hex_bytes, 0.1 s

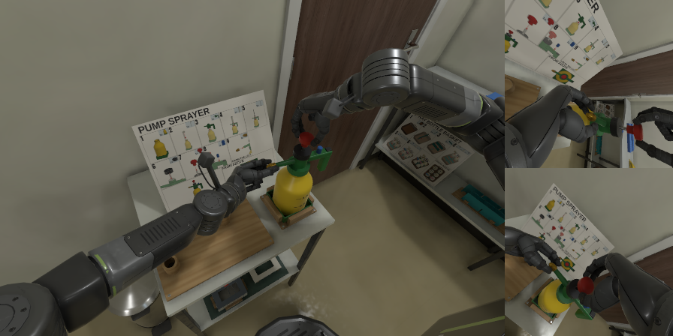R 146 398 440, 0 100 0, -64 0 77, 29, tips 15 24 124, 24 68 125, 6 68 125, -10 43 56, -22 42 51. L 63 480 410, 91 1 40, 34 -56 -75, 24, tips 15 -28 124, 24 -66 126, 7 -66 125, -10 -40 66, -22 -39 59. Base. Camera 703, 3 76 64, 100 -3 0

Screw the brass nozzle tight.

7FC7FE800800800800DB08008008008008008008008008008008008008008008007FF8007F67CB7EF5BEC07800800800800800800800800800800800800800800800800800800
